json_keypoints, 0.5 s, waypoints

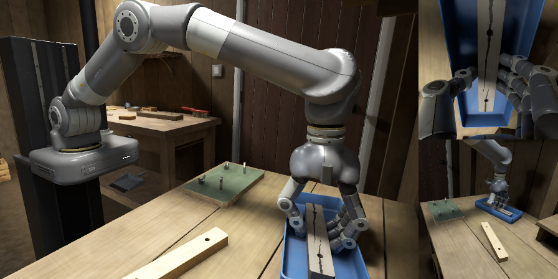R 770 53 32, 5 1 -100, 98 19 5, 33, tips 0 -30 176, 30 27 178, 0 27 178, -30 27 178. Camera 796 -390 310, -51 82 -25, 85 53 1
{"arm": {"points": [764.8, 52.1, 151.9, 744.3, 48.0, 30.8, 796.6, 58.2, 33.4], "thumb": [0.0, -30.1, 175.7], "index": [30.3, 26.5, 177.7], "middle": [0.0, 26.6, 177.9], "ring": [-30.3, 26.7, 177.7]}}

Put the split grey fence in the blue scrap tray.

{"arm": {"points": [765.2, 52.7, 166.0, 742.0, 47.8, 44.8, 798.8, 59.7, 47.3], "thumb": [0.0, -32.4, 174.7], "index": [30.3, 29.1, 177.6], "middle": [0.0, 29.2, 177.9], "ring": [-30.3, 29.4, 177.7]}}
